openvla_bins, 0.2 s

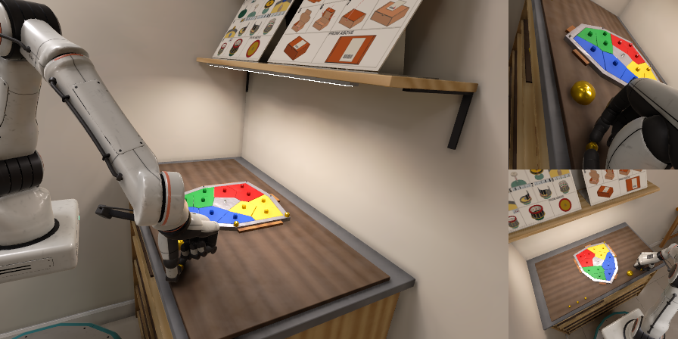R -170 234 709, -8 93 37, 19 -35 92, 2, tips 24 48 155, 26 80 157, 9 62 99, -14 58 88, -30 57 79. Base. Camera 482, 9 -94 -33

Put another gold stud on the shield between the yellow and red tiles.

132 119 131 128 128 128 0 128 128 128 128 128 128 128 128 128 128 128 128 128 128 128 128 128 128
